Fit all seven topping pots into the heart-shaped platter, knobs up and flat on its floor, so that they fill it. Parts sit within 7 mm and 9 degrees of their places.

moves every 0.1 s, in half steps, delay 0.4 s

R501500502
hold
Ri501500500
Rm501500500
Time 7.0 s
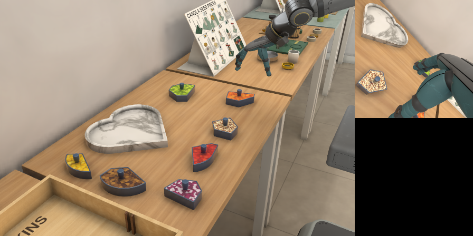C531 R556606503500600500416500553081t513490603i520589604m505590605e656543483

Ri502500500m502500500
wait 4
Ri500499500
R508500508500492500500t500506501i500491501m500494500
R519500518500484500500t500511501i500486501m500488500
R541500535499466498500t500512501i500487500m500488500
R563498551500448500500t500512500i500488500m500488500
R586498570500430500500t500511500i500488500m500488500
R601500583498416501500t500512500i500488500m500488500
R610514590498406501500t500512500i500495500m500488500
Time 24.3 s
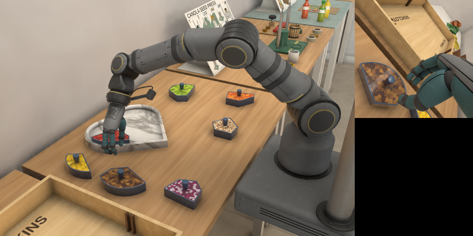C531 R456636447500600500460500408029t513519604i520559605m506560605e532565443

R511552469t500502500i500498500
R507552482i500499500
R503550492t500505499i500497500m500497499
R501540497t500504500i500496500m500495500
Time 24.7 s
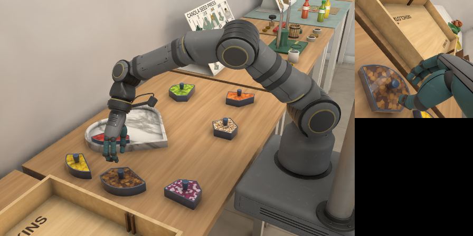C531 R458642442500600500460500408028t513519604i520559605m506560605e532565442

R500530500i500495500
Rt500503500i500495500m500496500
Rt500503500i500495500m500495500
Rt499504500i500495500m500495500
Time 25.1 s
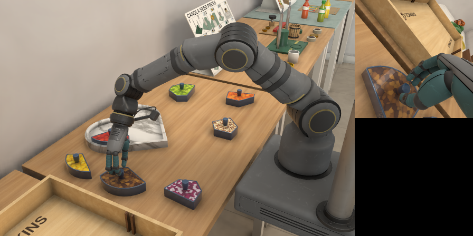C531 R458649440500600500460500408021t513523604i520557605m506557605e531566441

Rt500499500i500501500m500495500
Rt500503499i499498499m499500499
Rt501508497i499496498m499499498
hold
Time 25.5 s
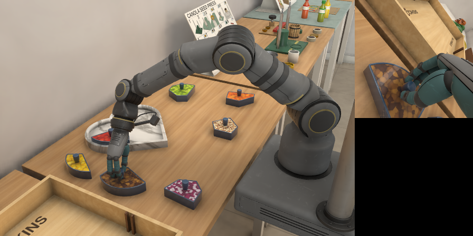C531 R458652440500600500460500408014t513526604i520552606m506551605e530567441

R501500502m500498499
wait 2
R501494502t500506499
R501486502
R501466502
R501442502
R501422506500504500500t501508498i499495499m500497499
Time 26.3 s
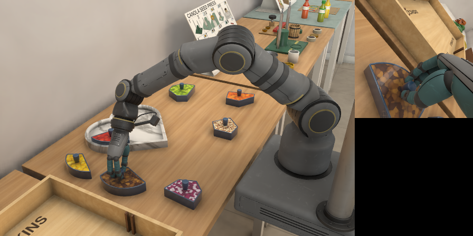C531 R458652440500600500460500408012t513527604i520551605m505551604e530568441

R496410515500510500500t501509497m500496499
R490416537498526501500t501510497i499494498e524476500
R479432562498546501500i499493498m500495498
R469454590498566501500
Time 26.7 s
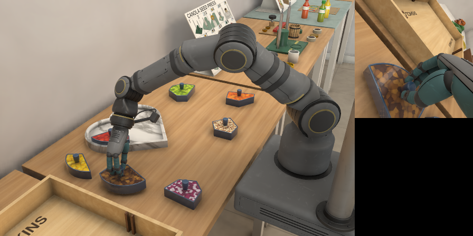C531 R458649440500600500460500408012t513527604i520551605m505551605e531566441

R460474613498584501500
R454486631500596500500
R451494639499604503500
R451496643501606502500
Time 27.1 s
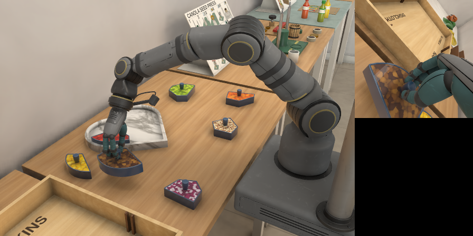C531 R457636444500600500450500413011t513527604i520551605m505551605e535562441

R451498643501608502500e473528498
R449498644501608502500e463540494
R448498642502608504500e454554494
R452500636502602504500e449566498
